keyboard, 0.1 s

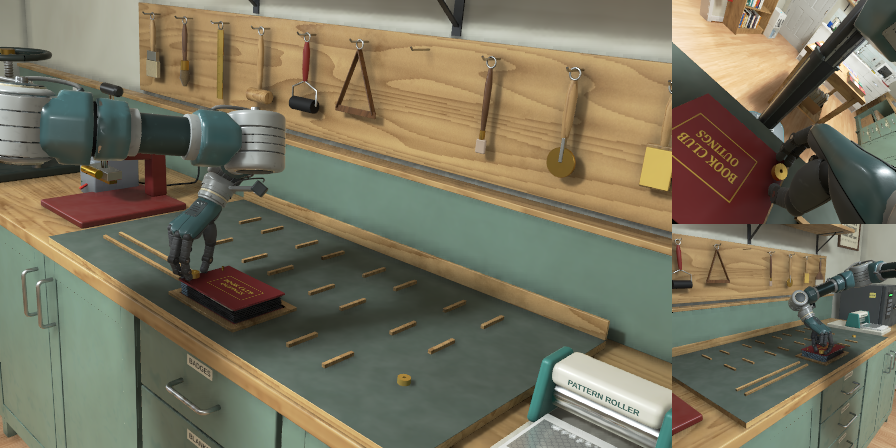R -243 542 1320, 0 100 -1, -61 -1 -79, 30, tips 15 24 124, 24 70 126, 7 69 125, -10 40 66, -21 40 59. Base. Camera 612, 2 31 95, 100 -6 0

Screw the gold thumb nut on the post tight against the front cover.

> x1 thumb 0 1 0 index 0 -3 0 middle 0 -2 0
